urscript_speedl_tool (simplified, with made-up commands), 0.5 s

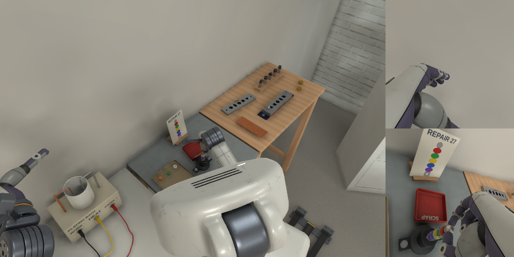R 50 986 801, 1 100 0, -12 0 99, 4, tips 18 33 106, 18 59 108, 6 44 63, -10 42 57, -22 41 51. L -386 477 387, 3 3 100, 99 16 -4, 96, tips 15 12 123, 21 -106 124, 4 -106 125, -13 -107 122, -28 -104 102. Base. Camera 1098, 0 73 69, 100 0 0

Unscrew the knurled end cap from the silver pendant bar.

right: speedl(in_tool([0.005, 0.002, 0.002, 0.00, -0.01, -1.96]), a=5)
right: rq_move(255)
right: set_thumb([0.000, 0.000, 0.000])
right: set_index([0.000, 0.000, 0.000])
right: set_middle([0.000, 0.000, 0.000])
right: set_ring([0.000, 0.000, 0.000])
right: set_little([0.000, 0.000, 0.000])
left: speedl(in_tool([0.000, 0.000, 0.000, 0.00, 0.00, 0.00]), a=5)
left: rq_move(0)
left: set_thumb([0.000, 0.000, 0.000])
left: set_index([0.000, 0.000, 0.000])
left: set_middle([0.000, 0.000, 0.000])
left: set_ring([0.000, 0.000, 0.000])
left: set_little([0.000, 0.000, 0.000])
set_base([0.000, 0.000, 0.000])
